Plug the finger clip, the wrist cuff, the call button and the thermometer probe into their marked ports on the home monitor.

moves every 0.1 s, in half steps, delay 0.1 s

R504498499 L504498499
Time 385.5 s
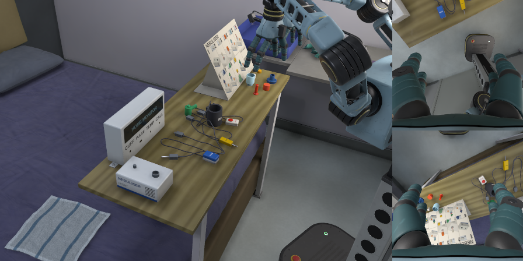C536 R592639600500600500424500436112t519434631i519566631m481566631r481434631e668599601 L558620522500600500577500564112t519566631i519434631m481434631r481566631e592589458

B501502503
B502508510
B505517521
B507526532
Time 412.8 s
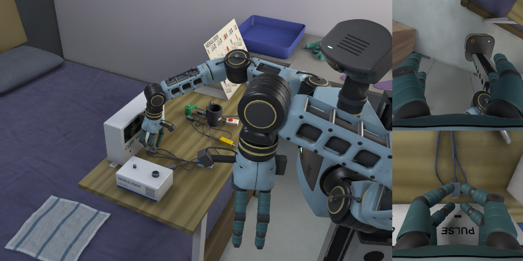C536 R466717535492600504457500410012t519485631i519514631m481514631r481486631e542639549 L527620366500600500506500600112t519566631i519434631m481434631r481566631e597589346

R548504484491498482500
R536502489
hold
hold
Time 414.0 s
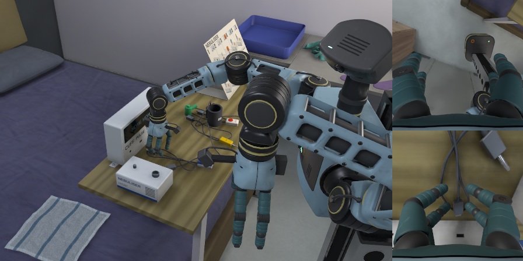C536 R473723534503600499458500409027t518477630i519521631m481521630r481480631e542642549 L527620366500600500506500600112t519566631i519434631m481434631r481566631e597589346

R502514501
Ri500504501
Rt500499500r500497500
hold
Rm500502500
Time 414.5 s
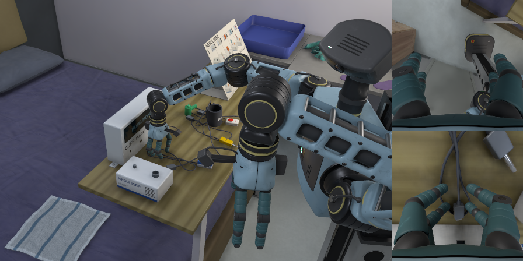C536 R473725534503600499459500409029t519477631i519522631m481522631r481477631e542643549 L527620366500600500506500600112t519566631i519434631m481434631r481566631e597589346

Rt500505500i500495500m500495500r500505500
Rr500505500
R502502500t500505500i500495500
R502504501t500505500i500495500m500495500r500505500
Rt500505500i500495500m500494500r500505500
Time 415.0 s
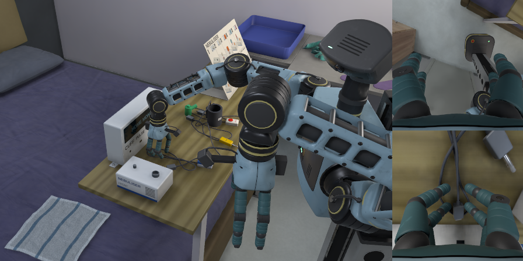C536 R473725533502600499459500409020t519482631i519518631m481519631r481481631e542643549 L527620366500600500506500600112t519566631i519434631m481434631r481566631e597589346

Rt500505500i500495500r500505500
Rt500505500i500495500m500494500r500505500
Rt500505500i500495500m500499499r500499500
Rt500505500i500495500r500499500
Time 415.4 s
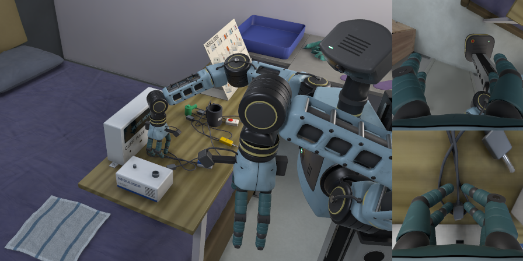C536 R473724533502600499459500409008t519488631i519512631m481519632r481485632e542643549 L527620366500600500506500600112t519566631i519434631m481434631r481566631e597589346

Rt500505500i500495500
Rt500505500i500495500
Rt500505500i500495500m500499500
Rt500506500i500494500
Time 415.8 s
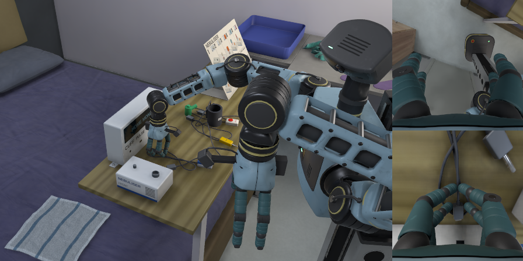C536 R473725533502600499459500409000t519493632i519508632m481519631r481484632e542643549 L527620366500600500506500600112t519566631i519434631m481434631r481566631e596589346

Rt500507499i500493499
Rt500504498i500495498m500498500r500503499
Rt500517491i500476487m500479492r500522491
R502496501t500519489i500472484m500474489r500526488
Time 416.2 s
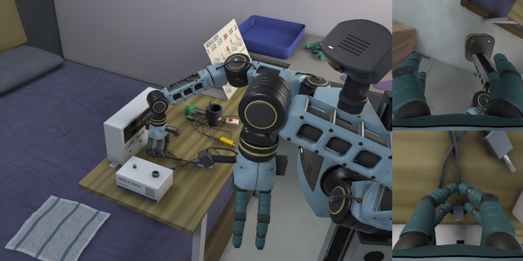C536 R473725534502600499459500409000t519494633i519508633m481520631r481485631e542643549 L527620366500600500506500600112t519566631i519434631m481434631r481566631e596589346

R504476501t500511493i500482490m500480493r500517493e500482502
R505456497500500502500t500499497i500497496m500490498r500506498
R513446486501502506500t500493499i500505498m500495500r500500501
R518452479502504508500t500493499i500507499
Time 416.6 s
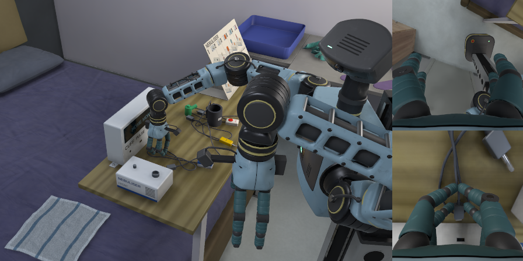C536 R473721534502600499458500409000t519493631i519507631m481518631r481486631e543640551 L526620366500600500506500600112t519566631i519434631m481434631r481566631e597589346

R516468480t500493500i500507500m500494499
R510482489501502504500t500497500i500503500m500494499r500503499
Rm500494499r500504498
Rm500493499
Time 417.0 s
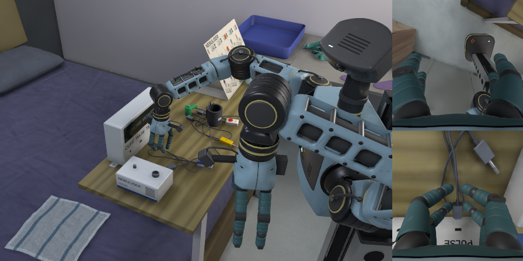C536 R475716531499600500457500410012t519486631i519514631m481516632r481484633e545637553 L527620366500600500506500600112t519566631i519434631m481434631r481566631e597589346

Rt500501500m500493498r500506497
hold
Rm500493497r500507497
Rr500508497
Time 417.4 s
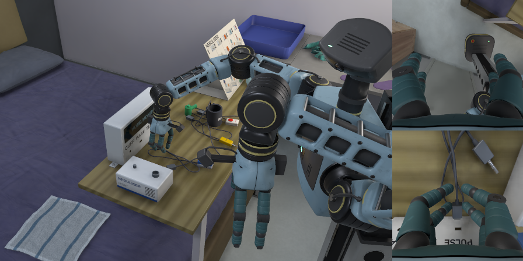C536 R475716531499600500457499410011t519487631i519514631m481515632r481483632e545637553 L527620366500600500506500600112t519566631i519434631m481434631r481566631e597589346

Rm500493497r500509497
R489500505499498502500m500492497
R473500515493496506500r500510497
R464500519491496506500r500511497
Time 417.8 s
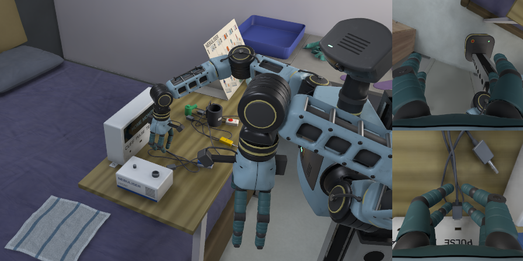C536 R475716531499600500457499410011t519487631i519514631m481515632r481483632e545637553 L527620366500600500506500600112t519566631i519434631m481434631r481566631e597589346

R462500520491496506500m500491497
R469500516495498505500r500512497
R476498512r500512496
R485498508501500506500m500490496
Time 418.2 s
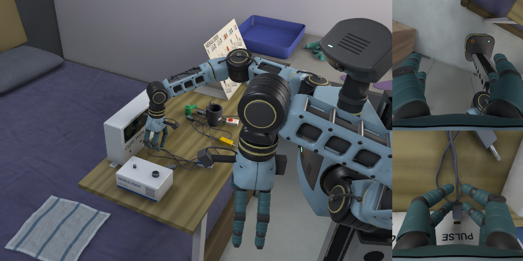C536 R468716534496600495459494409011t519487631i519514631m481515632r481484632e543640550 L527620366500600500506500600112t519566631i519434631m481434631r481566631e597589346

R493498504502500508500r500513495
R497498503504500509500m500489496
R499498502504500509500r500514495
R499498502504500509500m500488496
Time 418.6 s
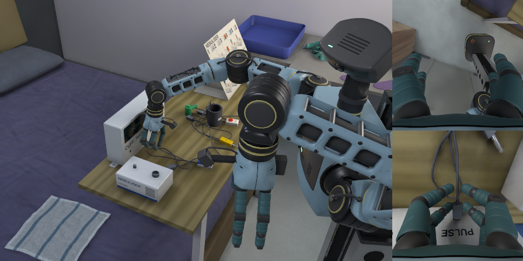C536 R467716535492600496459494409011t519487631i519514631m481515632r481484632e544640551 L527620366500600500506500600112t519566631i519434631m481434631r481566631e597589346

R499500502504502509500m500488495
R498500500502502510500r500515494
Rm500487495
R497498503501500504500
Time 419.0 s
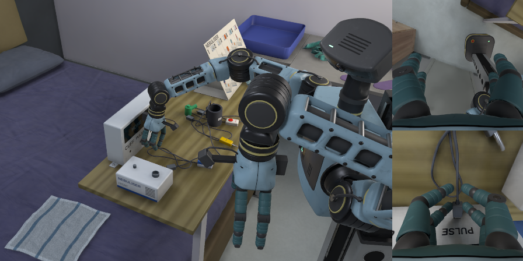C536 R467717535488599498459494409011t519487631i519514631m481515632r481484632e545639553 L527620366500600500506500600112t519566631i519434631m481434631r481566631e597589346

Rm500486495r500516494
Rr500516493
R498498500r500517493
Rm500485494
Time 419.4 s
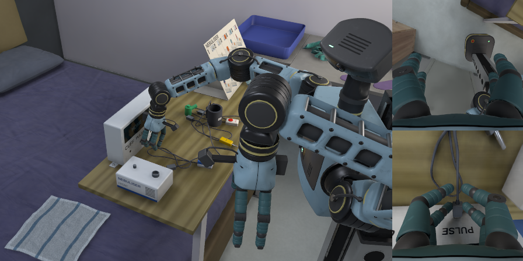C536 R467717535488599499459494409011t519487631i519514631m481515632r481485632e545639553 L527620366500600500506500600112t519566631i519434631m481434631r481566631e596589346

Rr500517493
Rr500518493
Rt500504500i500496500m500494498r500507497
Rm500497499r500503499
Rt500504500i500496500m500498499r500502499
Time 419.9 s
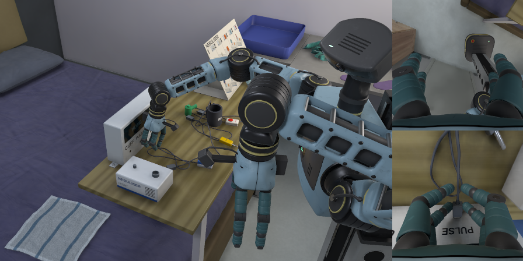C536 R467717535487599499459494409006t519489631i519511631m481516632r481484632e545639552 L527620366500600500506500600112t519566631i519434631m481434631r481566631e597589346

Rt500504500i500496500r500502499
Rt500504500i500496500m500498499
Rt500504500i500496500
Rt500505500i500495500r500502499
Rt500506500i500494500m500499500
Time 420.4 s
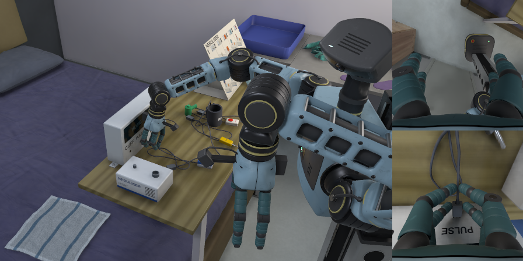C536 R466717535487599499459494409001t519492632i519509632m481516632r481483632e545639552 L527620366500600500506500600112t519566631i519434631m481434631r481566631e597589346

Rt500507499i500493499
Rt500513493i500480490m500482493r500519493
Rt500525484i500463475m500464480r500536480
Rt500534474i500453458m500453464r500547465
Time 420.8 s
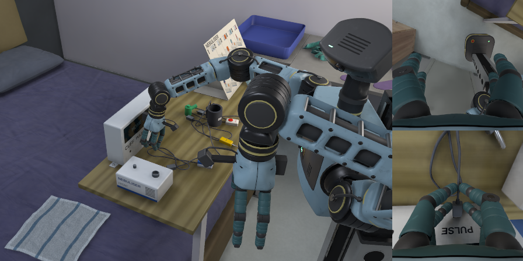C536 R466717535487599499459494409000t519493633i519509633m481515631r481485631e545639553 L527620366500600500506500600112t519566631i519434631m481434631r481566631e597589346

hold
Rr500545465
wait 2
R499498502
R495498503
R491500506500500502500
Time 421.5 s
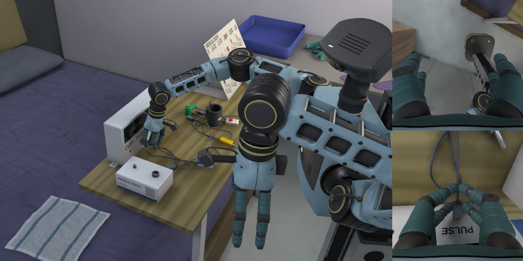C536 R466717535487599499459494409000t519494632i519508632m481514631r481486631e545639552 L527620366500600500506500600112t519566631i519434631m481434631r481566631e597589346

R487500507
R483500508503500503500
R482502509
R482502509
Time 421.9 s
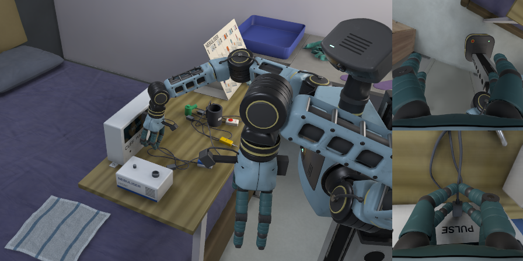C536 R465717535487599499459494409000t519495631i519508632m481514631r481485631e544640551 L527620366500600500506500600112t519566631i519434631m481434631r481566631e596589346

R484502510
hold
R487502507
hold
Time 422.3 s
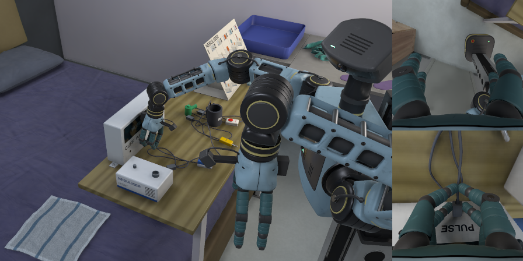C536 R465717536487599500459494409000t519495631i519508632m481514631r481485631e543640551 L527620366500600500506500600112t519566631i519434631m481434631r481566631e596589346

hold
hold
R497500503t500529479i500458464m500458468r500542468e500492498
R500498500t500511491i500477483m500475485r500526485
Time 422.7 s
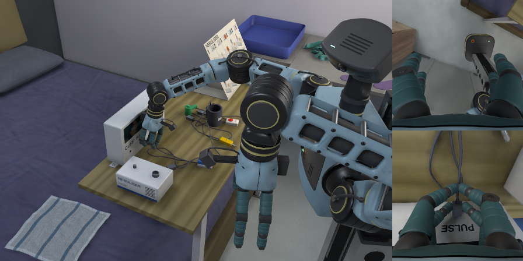C536 R465717536487599500459494409000t519495631i519508632m481514631r481485631e543640551 L527620366500600500506500600112t519566631i519434631m481434631r481566631e596589346

R502498500t500487499i500507497m500502498r500498498
Rt500478501i500522500m500515500r500486500
Rt499474501i500526501m500517500r500485500
Rt499477500i500519501r500485500
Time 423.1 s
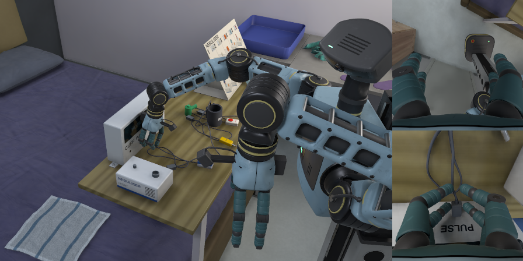C536 R464717535486599500459494409026t519479630i519521631m481523631r481476631e543639551 L526620366500600500506500600112t519566631i519434631m481434631r481566631e596589346

Rt499482500i500508500m500506500r500494500
Rt500486500r500499500
Rt500497501
Rt501506501m500499500
